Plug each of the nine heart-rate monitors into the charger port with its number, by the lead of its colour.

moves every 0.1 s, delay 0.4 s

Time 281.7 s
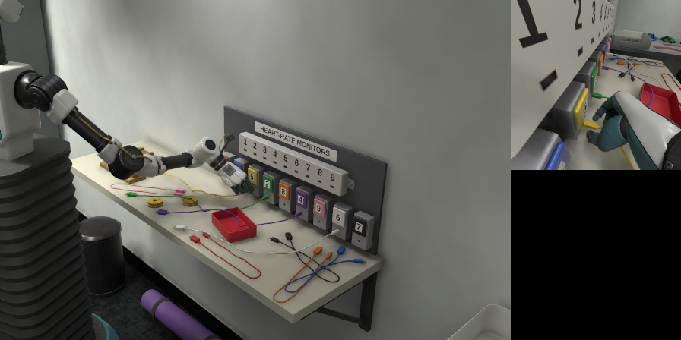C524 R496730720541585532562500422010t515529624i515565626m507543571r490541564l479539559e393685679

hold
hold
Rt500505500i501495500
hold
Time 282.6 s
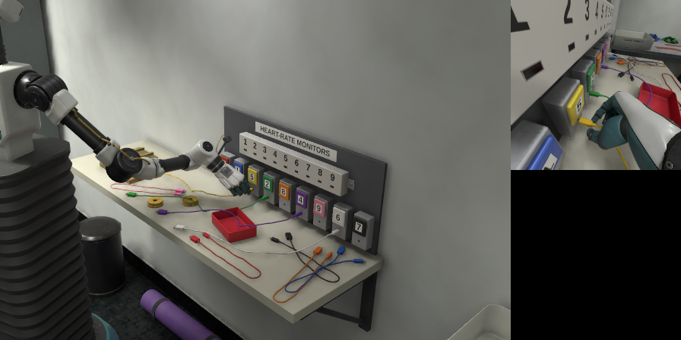C524 R494731719541585533563500423003t515534624i516560626m506543574r490541566l479539559e392685675

Rt504528487i506472486m500500497r500500497
Rt504531485i506470484m500500497l501500497
R499498501t504531485m500500497r500500497
Ri506470484m500500497r500500497l501501497
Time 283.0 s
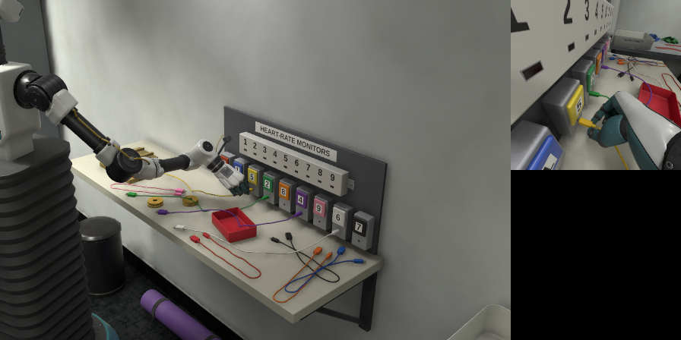C524 R494731719541585533563500423001t515535625i516558626m506543574r490541566l479539559e392685675

Rm500500497r500500497
Rm500500497r500500497l500500498
R499498502501501499500i506470484m500500497r500500497l500500498
R499499503504504497500
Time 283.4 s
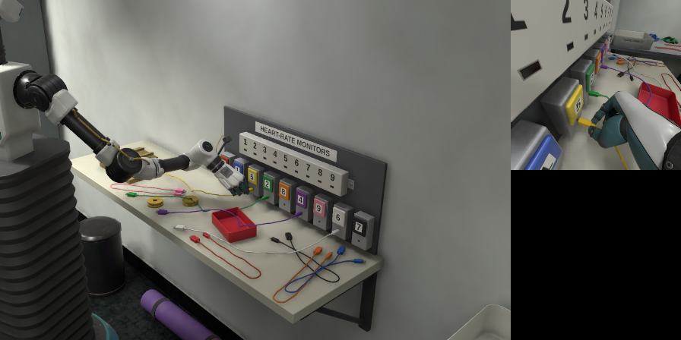C524 R494731719541585533563500423000t515538623i516556625m506544570r490540562l479539556e392685675

R499500505505507494500m500500497r499501498l500501498
R500500506
R502498507501502499500
R504495506499500502500m500501498r500501499l500501499
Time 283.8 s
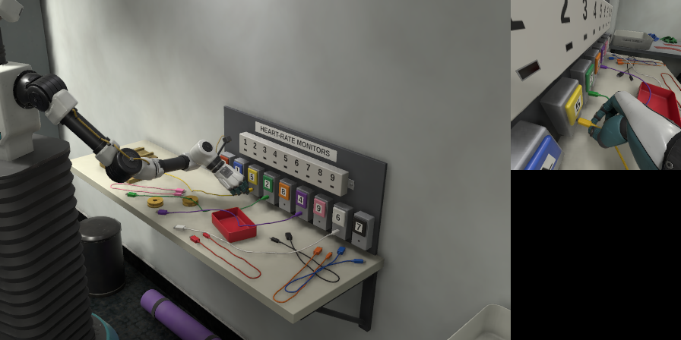C524 R494731719542584533562500422000t515538623i516555625m506544567r491540559l479540553e392685675

R504495507498500503500
R504495507498500503500
R504495508498500502500i507468483r500502499
R504495508
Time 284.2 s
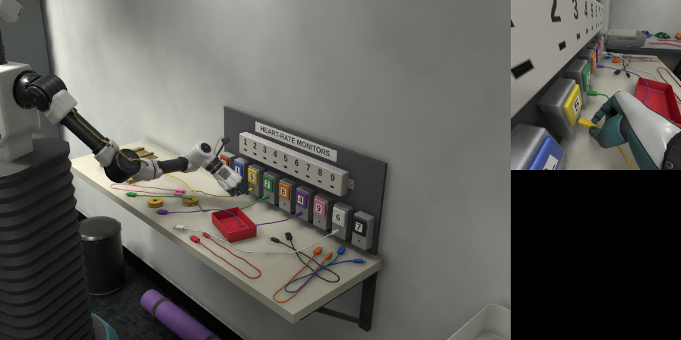C524 R494732719547582533557500418000t513538623i516556625m506544564r490541557l479541552e391687677

R504496509500501500500
R505497509501502499500
R506498510501502499500
R506497511501501499500
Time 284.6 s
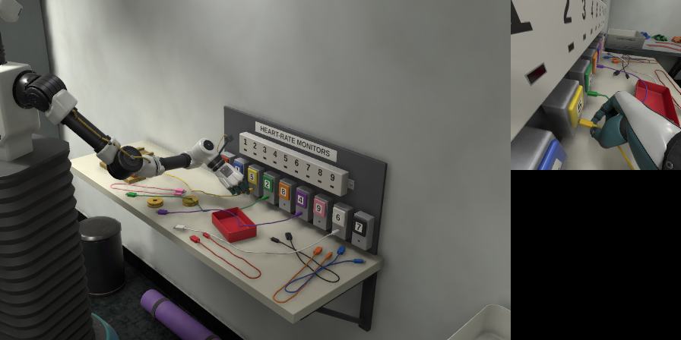C524 R494731720543585530557500418000t511539623i516556626m506545563r490543556l478541551e392685680

R505496510501501499500
hold
hold
hold
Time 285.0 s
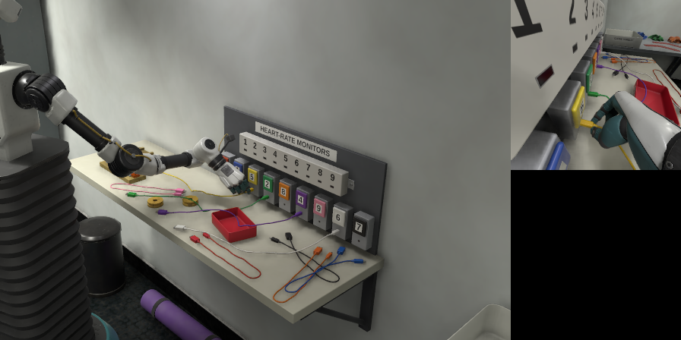C524 R495731720544585528554500416000t510539623i516557626m506545563r490543556l478541551e393685684

R501498506501495499500
R499498502501491499500
R498498499501490499500
R497498499501492500500
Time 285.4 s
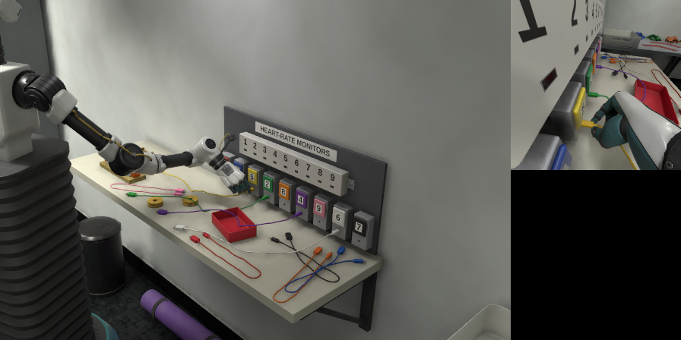C524 R495731720545585527553499415000t509540622i516557626m506545563r490543556l478541551e393685686

R497498501501495500500
hold
hold
hold
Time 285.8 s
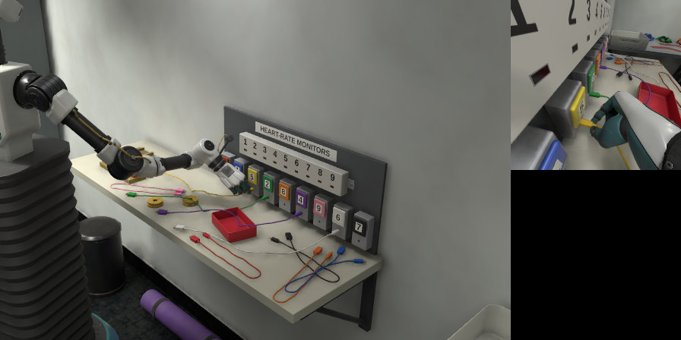C524 R495731720542585532561499421000t512539623i516557626m506545563r490543556l478541551e393685679

Rt504528487i506469483
R499497503t503519492i504478489m500500502r500499502l500499501
Rt501502499i501496497m500499507r500498505l501498506
Rt500489501i499509499m500500507r500496507l501498505
Rt500488501i498510500m500499508r500498507l500499503
Rt501487501i499509500l500500502
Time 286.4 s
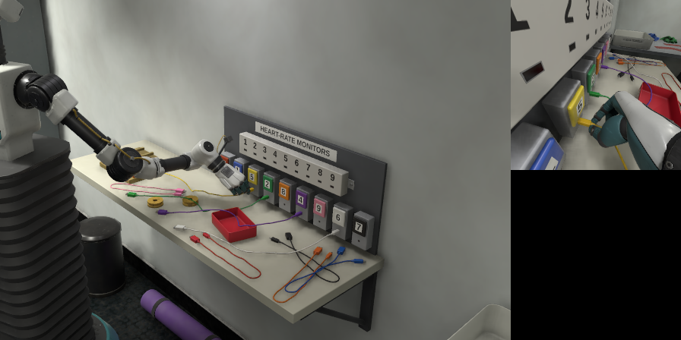C524 R494731719541585533563500422000t515540623i516555626m506545563r490543556l478541551e393685676

Rt500495501i499504501m500499504r500501503
Rr500500502l500500502
R499497499t500501500i500499500l500500502
R497490497t500501500
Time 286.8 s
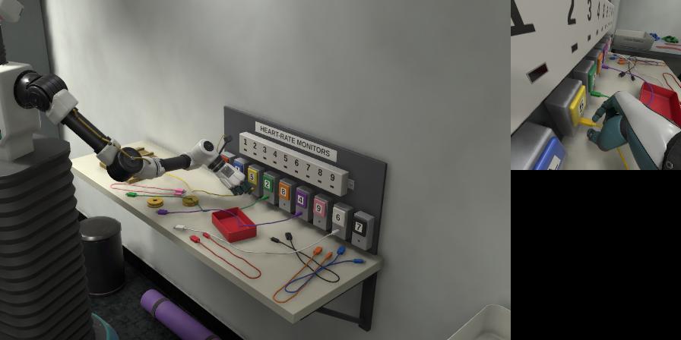C524 R495731720541585534563500422009t515530624i515564625m507544572r490540564l478539556e393685676

R493482494l501500501
R487476489
R483475485
R482477484
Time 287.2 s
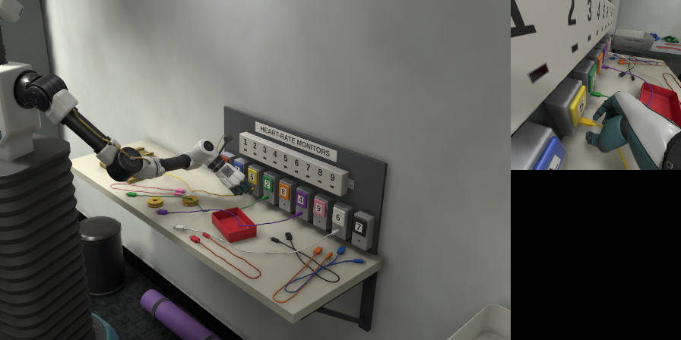C524 R495731720541585534563500423013t515527625i515566626m507543574r490540566l478539559e393685676

R483480485
R489488491
R495494497
hold
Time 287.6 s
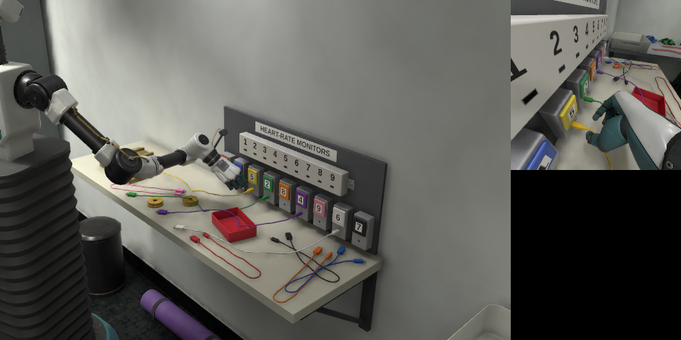C524 R490722715541585534563500422012t515528625i515566625m507543574r490540566l479539559e394682665

hold
hold
R497491495496500498500
R496483489492500496500
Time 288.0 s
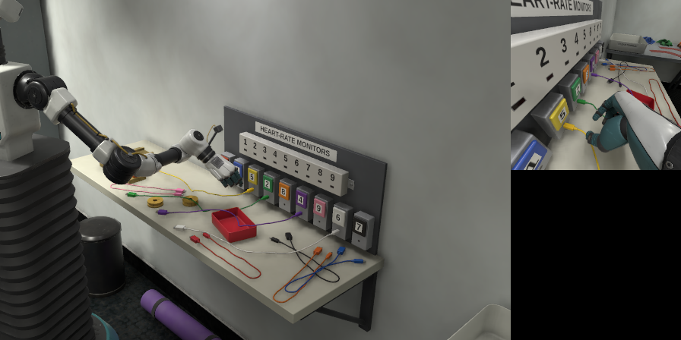C524 R486718712541585534563500422012t515528625i515566625m507543574r490540566l479539559e396676655

R498479480489504495500
R503482472489508495500
R511491467493514496500
R518500467497516497500
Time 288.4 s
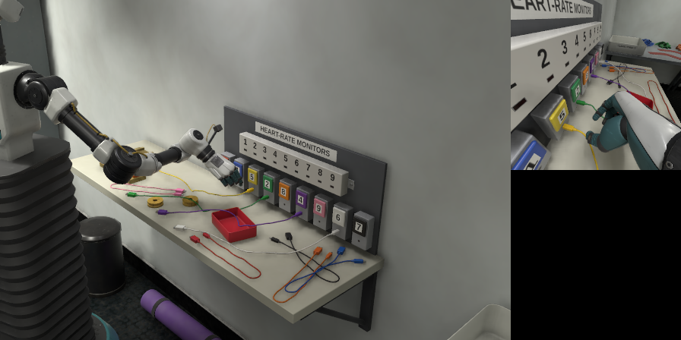C524 R486717711543585531563497423012t515528625i515566625m507543574r490540566l479539559e396676655

R518504473500515498500
R515504479501512499500
R508501488
hold
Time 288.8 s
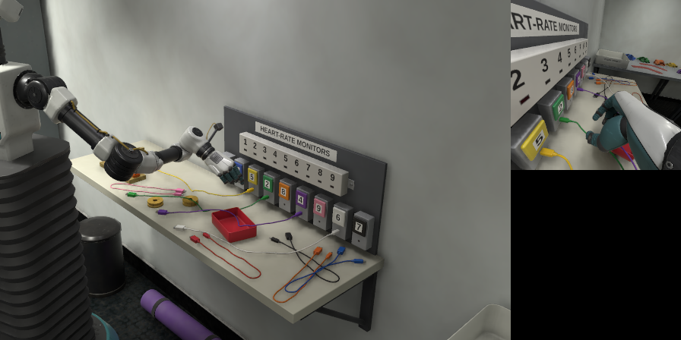C524 R489712699550585515552484416012t515528625i515566625m507543574r490540566l479539559e398672652

R498498500
hold
hold
hold
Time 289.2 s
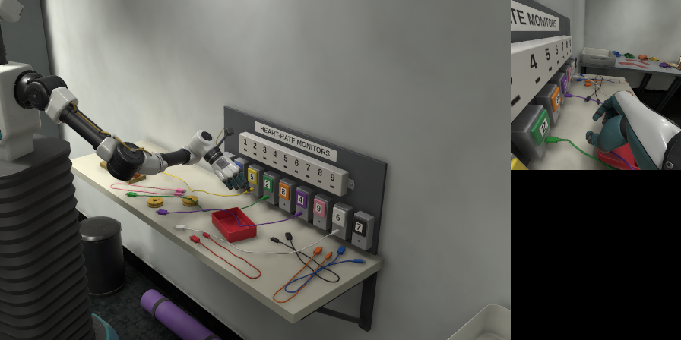C524 R494714691553585508540484410012t515528625i515566625m507543574r490540566l479539559e399673656

B499498500
B498494500
B496491500
B495488500
B494485500
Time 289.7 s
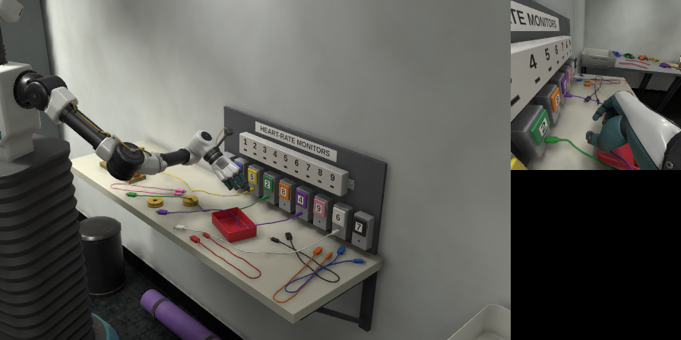C524 R494714691553584508540484410012t515528625i515566625m507543574r490540566l479539559e399673656

B493482500
B491480500
R499498500 B490477500
B489474500
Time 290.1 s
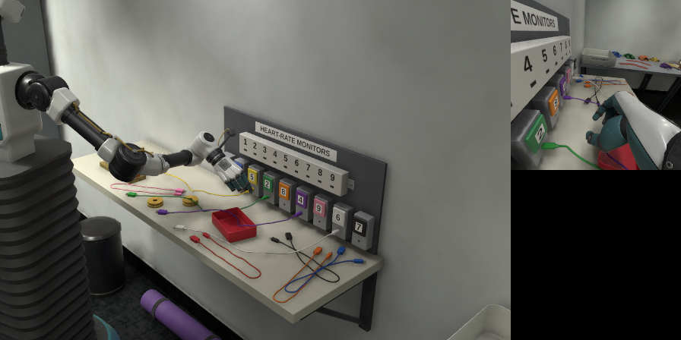C524 R497714688553584508540484410012t515528625i515566625m507543574r490540566l479539559e401673653

B488472500
B487470500
B486468500
B486466500
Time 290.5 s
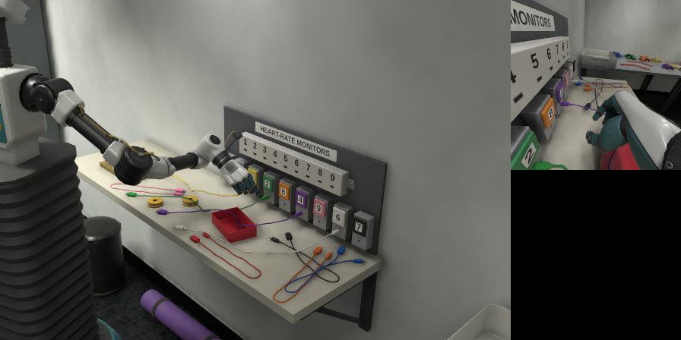C524 R503713682553584508540484410012t515528625i515566625m507543574r490540566l479539559e407673647

B485464501
B485463501
B484461500
B483461500
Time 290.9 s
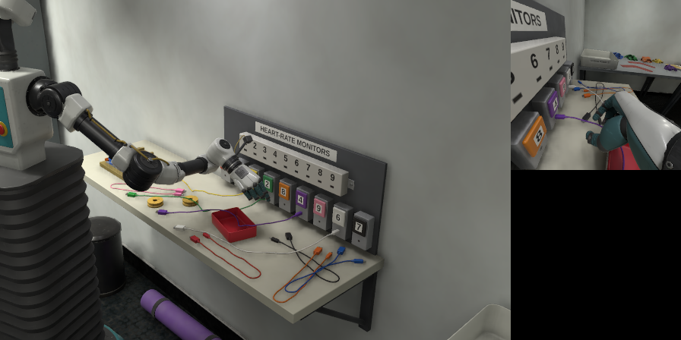C524 R513714671553584508540484410012t515528625i515566625m507543574r490540566l479539559e416673637

B482459500
B482458500
B482458500
B483459500
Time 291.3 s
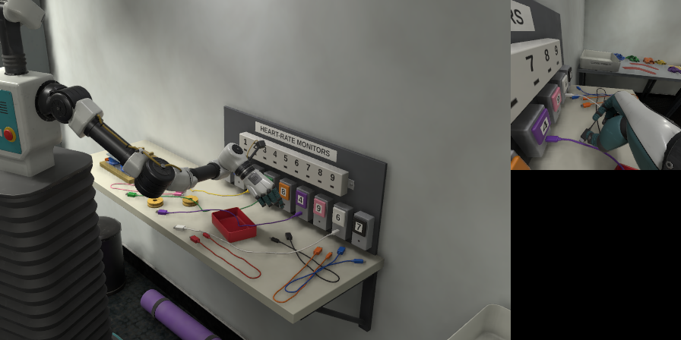C524 R524714659553584508540484410012t515528625i515566625m507543574r490540566l479539559e427673625

B483458500
B482458500
B482458501
B483459500
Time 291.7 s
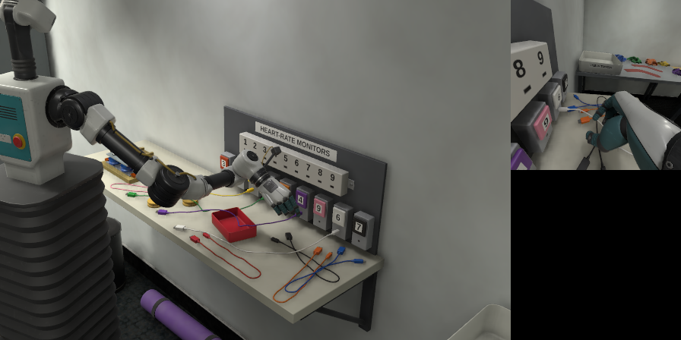C524 R536714645553584509540484410012t515528625i515566625m507543574r490540566l479539559e439673611

B483460500
B483461500
B484462501
B485463500
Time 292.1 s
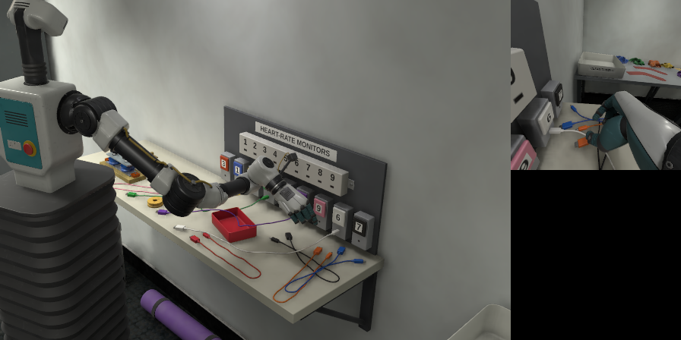C524 R547714633553584509540484410012t515528625i515566625m507543574r490540566l479539559e452673597

B485466500
B486467500
B487469500
B488471500
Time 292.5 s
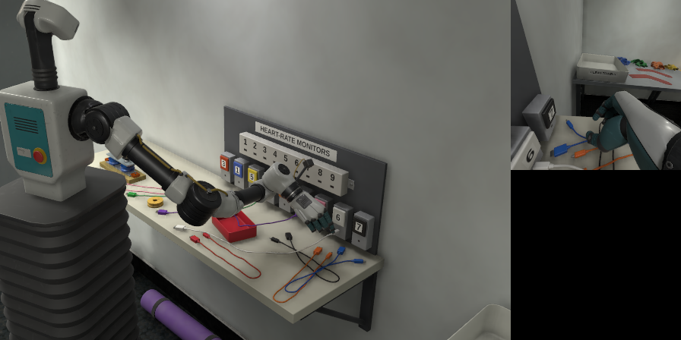C524 R560714619553584509540484410012t515528625i515566625m507543574r490540566l479539559e464673584

B489474500
B490476500
B491478500
B492481500
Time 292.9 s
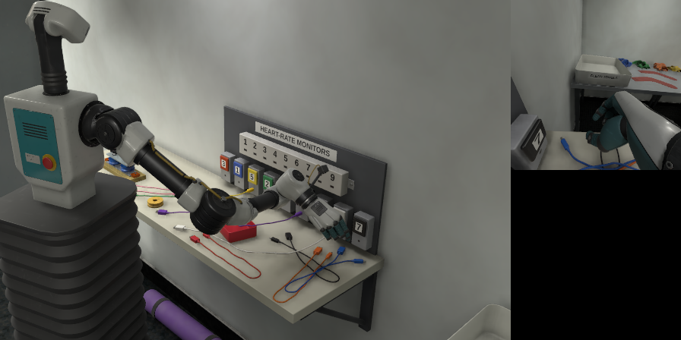C524 R570714608553584509540484410012t515528625i515566625m507543574r490540566l479539559e474673573

B493484500
B495488500
B496490500
B497493500
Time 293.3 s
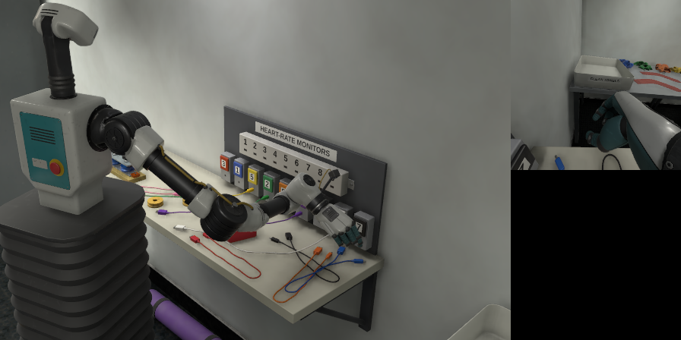C524 R577714601553584509540484410012t515528625i515566625m507543574r490540566l479539559e481673565

B498496500
hold
hold
hold
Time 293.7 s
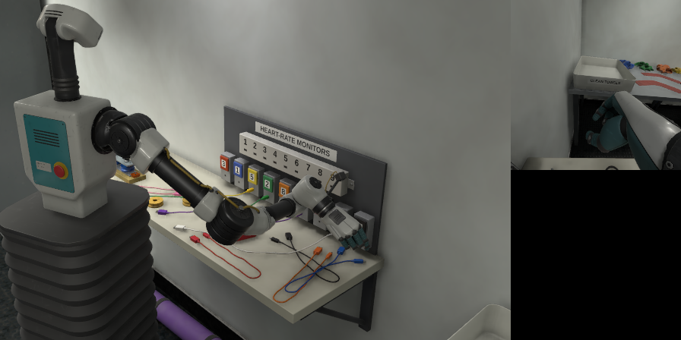C524 R581713596553584509540484410012t515528625i515566625m507543574r490540566l479539559e485673561

R500508497501501501500
R502518494503501503500
R507524497506501504500
R511523501510501503500
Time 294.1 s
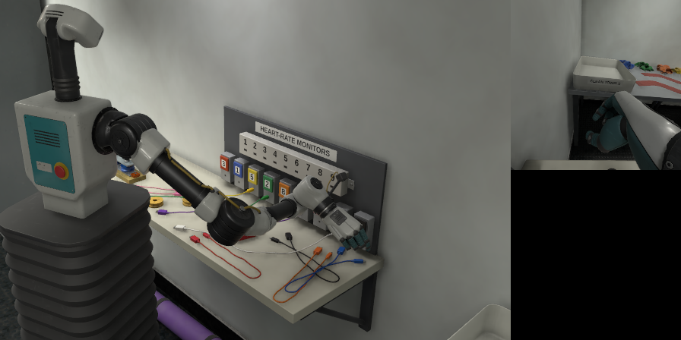C524 R581713596553584509540484410012t515528625i515566625m507543574r490540566l479539559e486673560

R512518504510501502500
R508512504508501501500
R504504503
hold
